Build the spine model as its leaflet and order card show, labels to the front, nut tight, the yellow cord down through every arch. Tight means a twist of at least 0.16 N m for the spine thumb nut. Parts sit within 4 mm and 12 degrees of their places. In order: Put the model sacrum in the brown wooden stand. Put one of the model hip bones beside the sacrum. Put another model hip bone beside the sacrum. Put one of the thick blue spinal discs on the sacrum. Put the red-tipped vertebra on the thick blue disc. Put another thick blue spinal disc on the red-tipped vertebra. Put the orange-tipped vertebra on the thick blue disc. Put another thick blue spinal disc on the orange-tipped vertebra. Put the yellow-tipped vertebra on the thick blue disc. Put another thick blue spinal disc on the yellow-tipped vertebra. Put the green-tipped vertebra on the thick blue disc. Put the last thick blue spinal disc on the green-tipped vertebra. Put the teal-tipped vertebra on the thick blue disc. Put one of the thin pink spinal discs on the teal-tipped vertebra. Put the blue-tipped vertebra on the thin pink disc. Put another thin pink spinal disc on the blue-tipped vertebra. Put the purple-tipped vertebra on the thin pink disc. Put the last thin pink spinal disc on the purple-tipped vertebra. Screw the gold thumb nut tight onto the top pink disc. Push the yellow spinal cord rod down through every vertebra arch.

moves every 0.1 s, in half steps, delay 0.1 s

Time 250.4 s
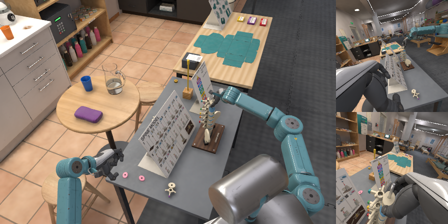C544 R551736507459590518540500591037t515520624i524573625m506572625e616701427 L442709390548588497478509403030t516484607i516422607m506457574e421704307

R501518498t500503500i500498500m500499500
R500508500t500499500i500501500m500501500
R500502500i500502500
R500502500t500499500i500502500m500502500
Rt500498500i500502500m500503500
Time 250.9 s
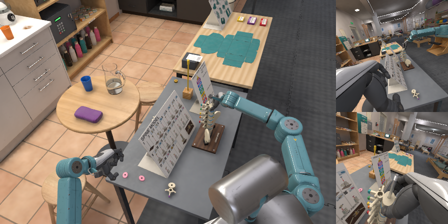C544 R551741507459589518540500591041t515518625i524575625m506573625e616704428 L442709390548588497478509403030t516484607i516422607m506457574e421704307

Rt500494500i500505500m500507500
Ri500505500
hold
Rm500502500
R500496500 L499502502t500498499i500502500
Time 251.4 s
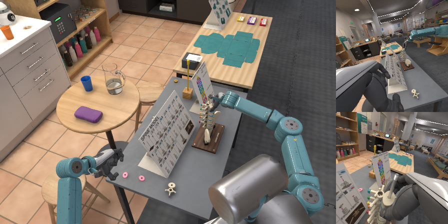C544 R551741507459589518540500591052t515513625i524580625m506580625e616704428 L442709390548588497478509403030t516484607i516422607m506457574e421704307

R505486498 L499514506500496500500t500498500
R512474495 L499530513500492500500t500498499
R519460490500498500500 L501554523497486501500t500498500i500502500
R526452482500492500500 L501576535497480501500t500499500i500501500
R532454467502478501500 L501596544497474501500
